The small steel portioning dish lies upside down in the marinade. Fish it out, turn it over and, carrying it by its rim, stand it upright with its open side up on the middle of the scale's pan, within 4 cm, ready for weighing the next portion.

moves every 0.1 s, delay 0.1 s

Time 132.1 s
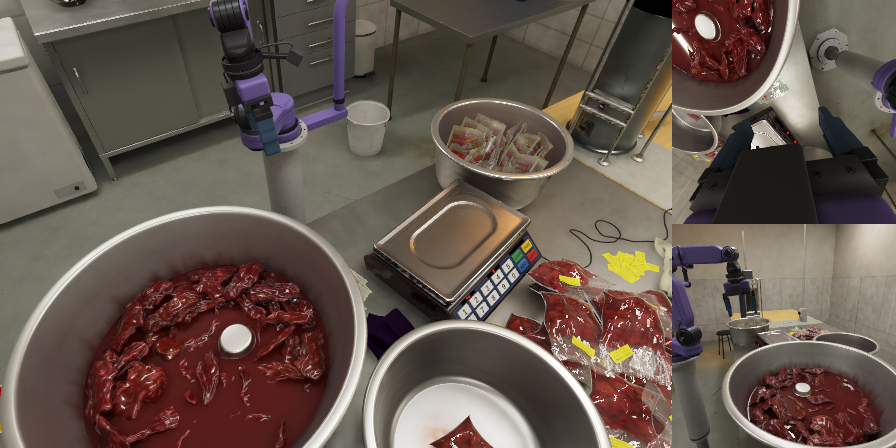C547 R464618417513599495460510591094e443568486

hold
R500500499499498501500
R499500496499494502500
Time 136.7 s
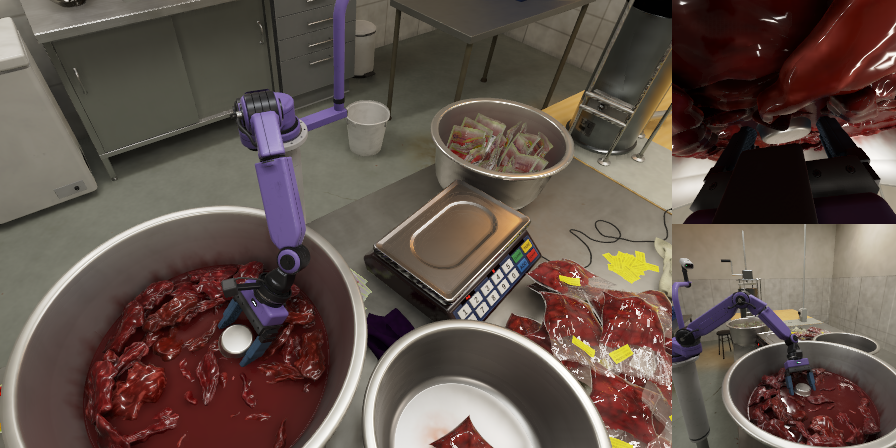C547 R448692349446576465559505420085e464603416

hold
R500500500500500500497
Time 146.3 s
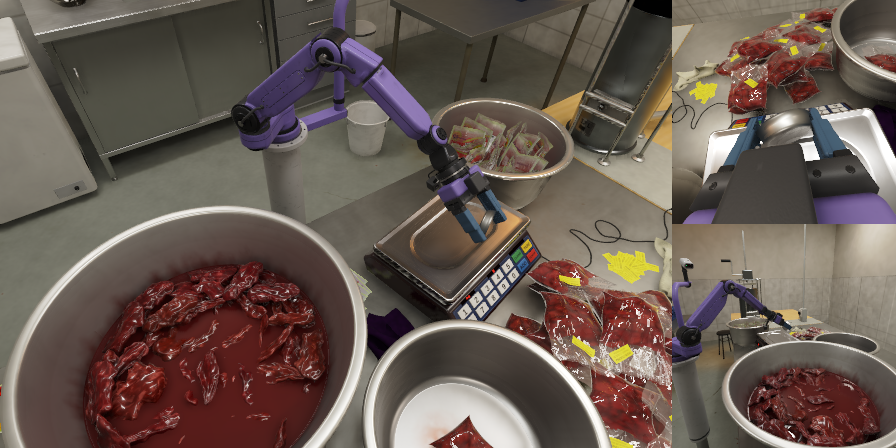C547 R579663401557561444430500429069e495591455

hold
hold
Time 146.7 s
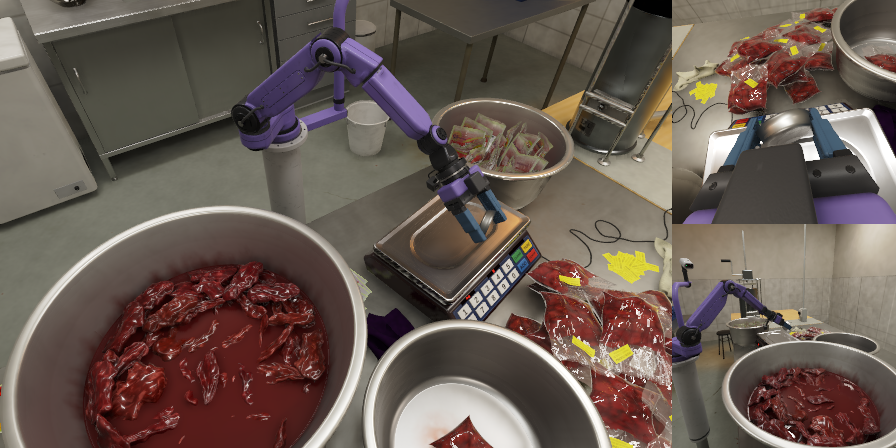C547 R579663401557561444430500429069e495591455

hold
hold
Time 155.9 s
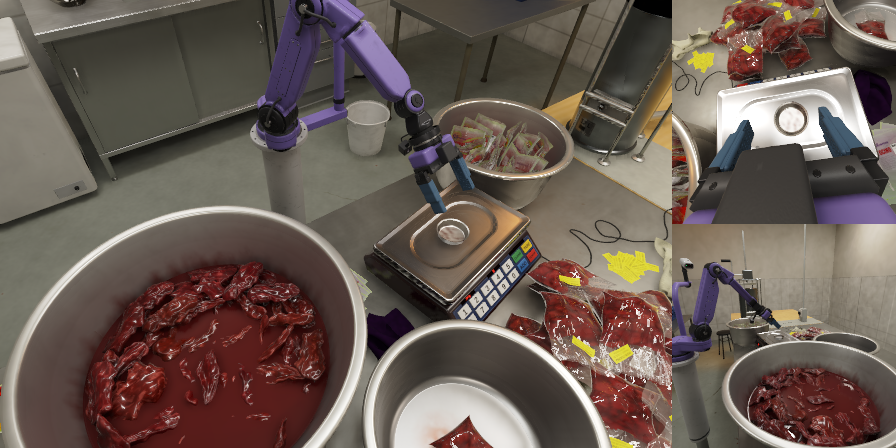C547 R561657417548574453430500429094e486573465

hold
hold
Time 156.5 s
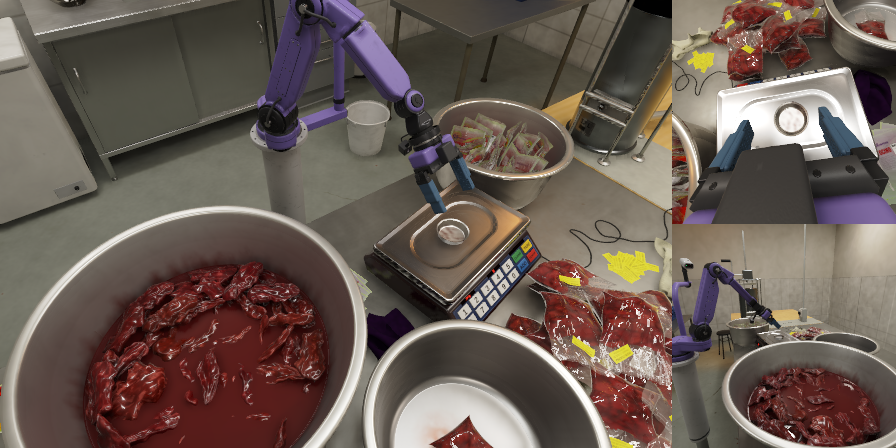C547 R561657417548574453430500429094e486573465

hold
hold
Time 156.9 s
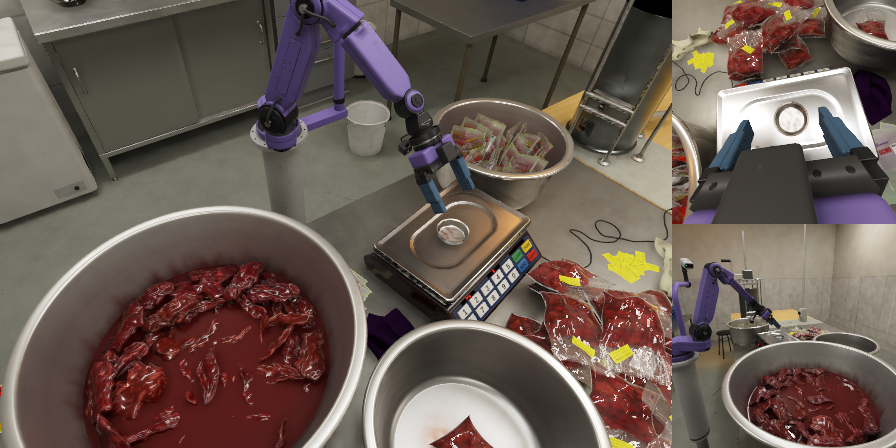C547 R561657417548574453430500429094e486573465

hold
hold
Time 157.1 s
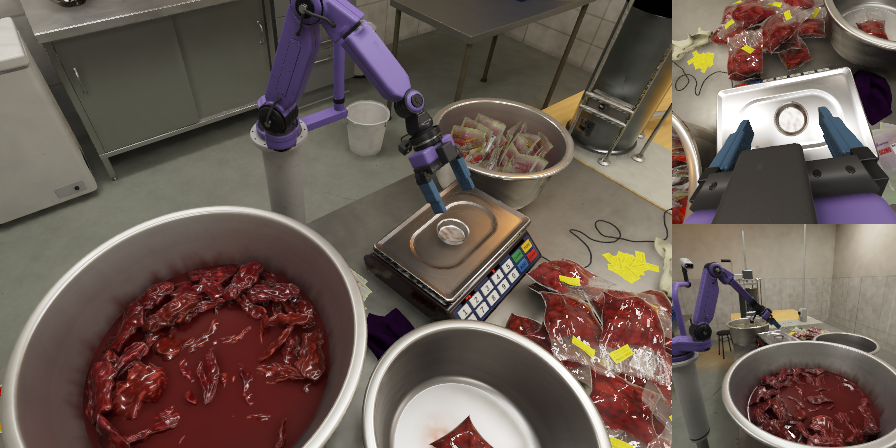C547 R561657417548574453430500429094e486573465

hold
hold
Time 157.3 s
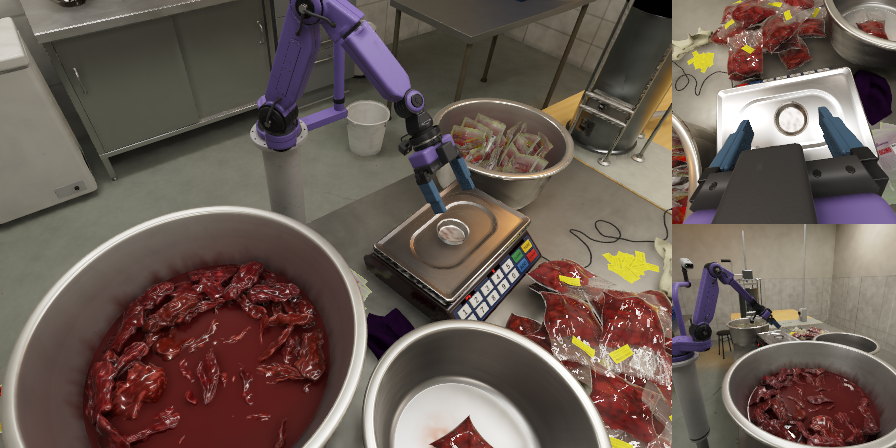C547 R561657417548574453430500429094e486573465

hold
hold
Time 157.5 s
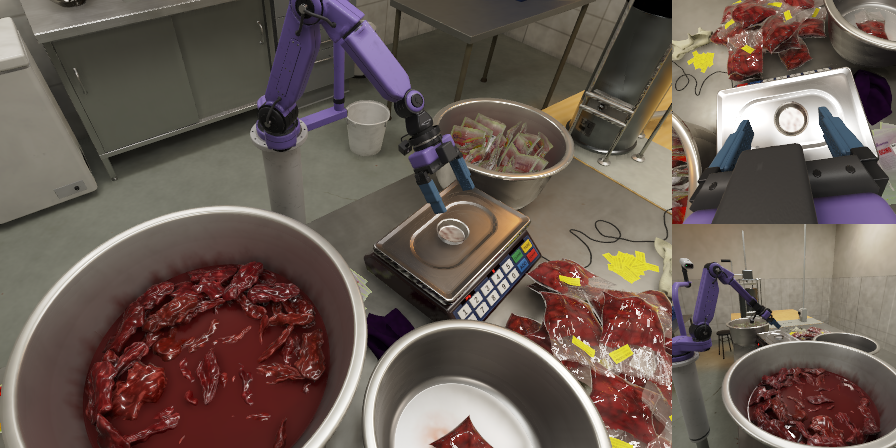C547 R561657417548574453430500429094e486573465

done
